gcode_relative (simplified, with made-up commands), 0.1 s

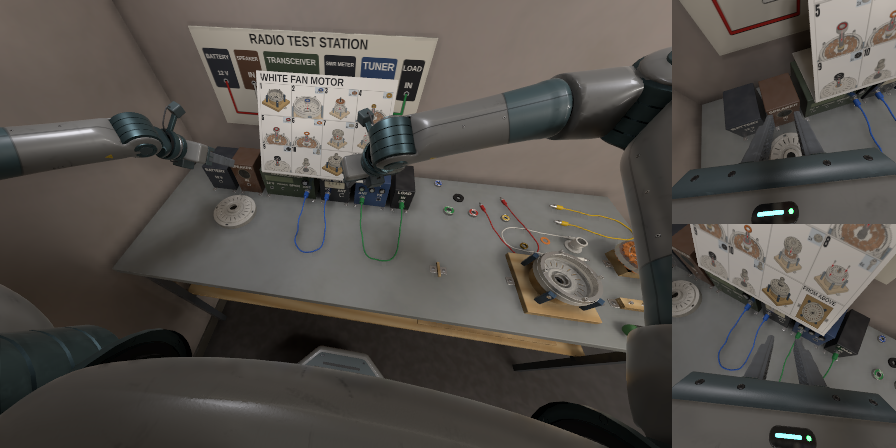R 598 26 224, 51 21 -83, 38 -92 0, 37. L 650 457 200, 65 -11 -75, -18 -98 0, 37. Base. Camera 128 14 662, 58 9 -81, 15 -99 0

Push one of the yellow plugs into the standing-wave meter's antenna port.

T1 G91 G1 X-3.2 Y-24.1 Z0.0 A-0.1 B0.3 C3.0 S37.2
